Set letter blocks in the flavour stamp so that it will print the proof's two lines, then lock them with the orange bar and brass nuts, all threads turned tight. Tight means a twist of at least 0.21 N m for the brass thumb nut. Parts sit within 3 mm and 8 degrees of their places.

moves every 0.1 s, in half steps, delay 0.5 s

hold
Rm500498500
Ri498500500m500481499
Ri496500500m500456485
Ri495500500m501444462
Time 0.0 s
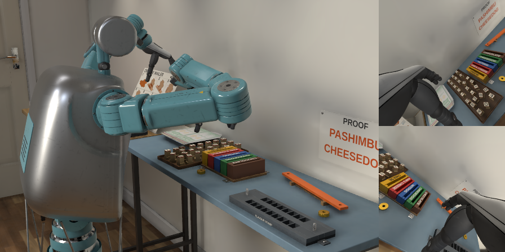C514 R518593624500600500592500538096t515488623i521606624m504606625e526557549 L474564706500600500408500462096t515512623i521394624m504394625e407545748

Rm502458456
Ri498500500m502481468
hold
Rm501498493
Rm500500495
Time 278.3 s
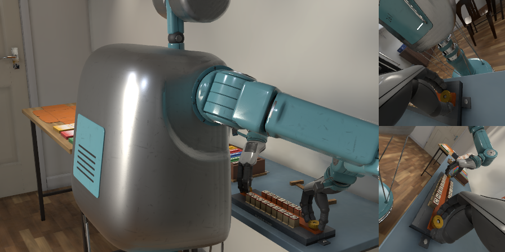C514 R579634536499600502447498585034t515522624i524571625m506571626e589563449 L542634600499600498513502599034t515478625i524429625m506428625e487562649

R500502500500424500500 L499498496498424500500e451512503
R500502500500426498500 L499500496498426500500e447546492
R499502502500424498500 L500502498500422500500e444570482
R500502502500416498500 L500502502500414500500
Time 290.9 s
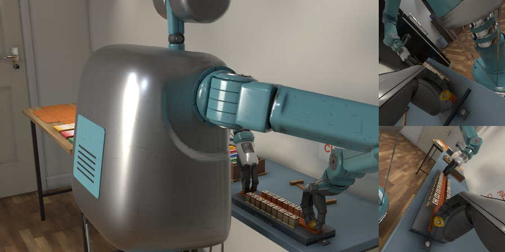C514 R578635537499600503479497598022t515527624i524564625m506565625e591556448 L542635600502600497479503598021t515472624i524435625m506435625e477566651

R504500501500554498500 L498500499500554502500
R504502501500554498500t509539481i496480491m501481491 L496500499500554502500
R504500501500554500500 L496500499502554501500
R504500501500552500500 L496500499502552501500t496461481m501517492e544494477
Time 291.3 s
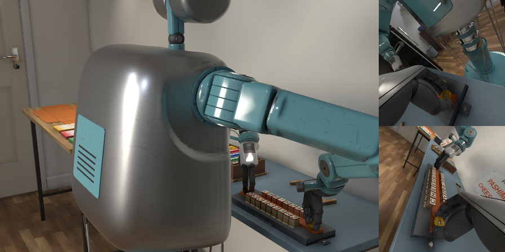C514 R577635537500600503506497600020t514529624i525562625m505565625e587563444 L542635600500600497506503600020t517471624i523435626m506436625e486567649

R504500499500540498500t513540481 L496500501500540502500
R504500499500526498500 L496500501500528502500
R504500499498520499500t516540480 L496502501502522501500t492461481m499516492
R504500499498520499500e504508516 L497502503502520501500
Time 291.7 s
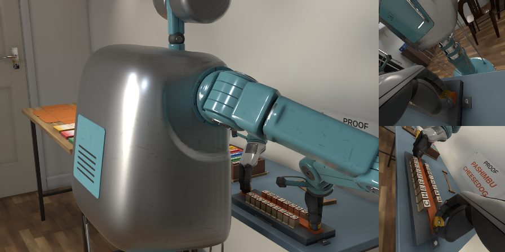C514 R578635537501600503542497591019t510529624i525562625m505564625e584571444 L542635599499600497542503591020t521471624i522435626m505438624e495568644

R500500500500496500500 L500500500500496500500t490461481
hold
Rt517540480i495481492m501480490 Lt489462481i499521492m500517492
hold
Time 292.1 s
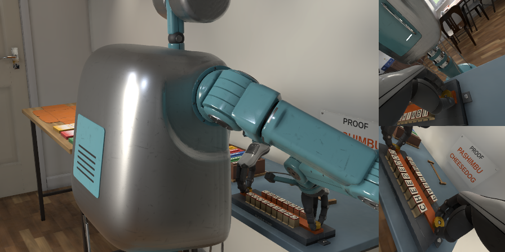C514 R577635537501600503563497578018t508529623i525561625m504564625e583576447 L542635599499600497563503578020t523471624i521435625m507438625e500567642

hold
R500500500500512500500 L501498498t494473490i498513496m500512495
R500500500500524500500t517541479i496479491 Lt497494498i499503499m500503499
R500500500500536500500 Lt500501500i499499500m500499500
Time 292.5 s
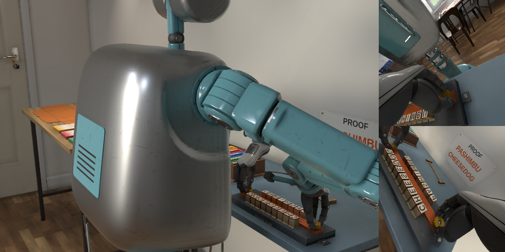C514 R577635537502600503562497578019t510529624i525561625m505564625e584575447 L542635599499600497562503578019t522471624i522436625m505437625e499567642

R500500500500496500500 L500500500500500500500t500501500i499498500m500498500
R500500500500480500500 Lt499501500i499498500m500498500
Rt518541479i494479491 Lt499502500i500498500m500498500
Lt497507500i500493500m500493500
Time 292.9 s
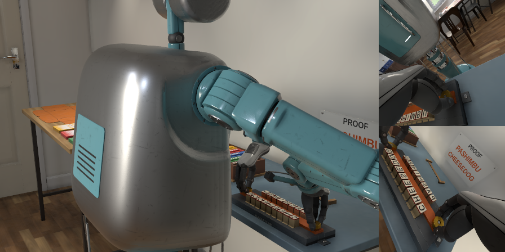C514 R578635537502600503566497575019t510529624i524562625m507564625e583576448 L542635600499600497562503578019t522471624i524437625m505437625e499567642

Lt494508500i501492500m501492500
Lt494505500i501495500m501494500
hold
Rt511528489i500485495m498488495 Li500499500m500498500
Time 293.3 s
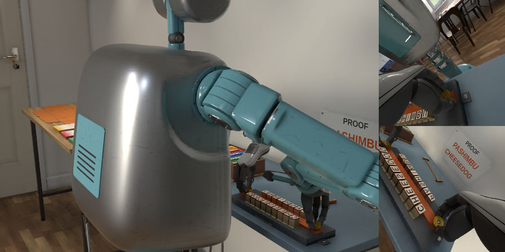C514 R578635537502600503566496575020t513529624i526562625m508564625e583576447 L542635599499600497562503578024t522474624i523434625m505435625e499567642

R497498503t503507498i500496499m499497499 L500498500t499500500i500499500m500499500
Rt500499500i500501500m500501500
Rt500499500i499501500m501501500 L500498500
R496492501t501499500i499502500m501502500 L498494500
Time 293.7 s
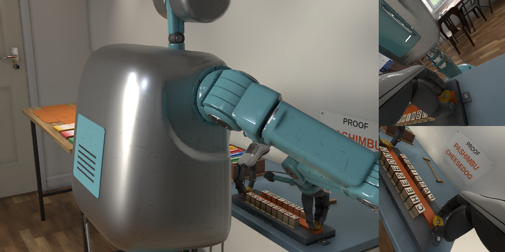C514 R578635536502600503566497575021t514528624i520565625m508563625e583576447 L542635599499600497562503578039t516481624i524427626m506427625e499567642

R498476500t501499500i499502500m501502500 L498476500
R500452500t501494500i500506500m500506500 L500452500
R500422498t501492500i502508500m500508500e519464502 L500422500
R500408498t501494500i503506500m499506500e521456503 L500408500
